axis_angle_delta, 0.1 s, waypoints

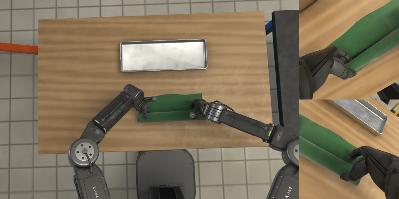R 485 -107 908, -45 21 -87, 89 -3 -46, 46, tips 12 10 105, 20 69 106, 5 70 105, -8 34 55, -18 33 48. L 477 110 893, -81 -22 -55, -56 1 83, 22, tips 12 -20 105, 20 -54 106, 5 -55 106, -9 -36 47, -18 -35 43. Base. Camera 473 90 1939, 8 0 -100, -4 -100 -1

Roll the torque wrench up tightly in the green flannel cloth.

right position: -1.7 0.3 0.3; rotation: 0.03 -1.00 0.04 26.5; gripper: 4.7; thumb: 0.0 -0.1 0.0; index: 0.0 0.0 0.0; middle: 0.0 0.0 0.0; ring: 0.0 0.0 0.0; little: 0.1 0.0 0.0
left position: 0.0 0.0 0.0; rotation: -0.98 0.19 -0.04 0.1; gripper: 0.7; thumb: 0.1 -1.3 -0.3; index: -0.1 0.8 -0.2; middle: 0.0 0.8 -0.3; ring: 0.0 0.1 0.0; little: 0.1 0.1 0.1
base: 0.0 0.0 0.0
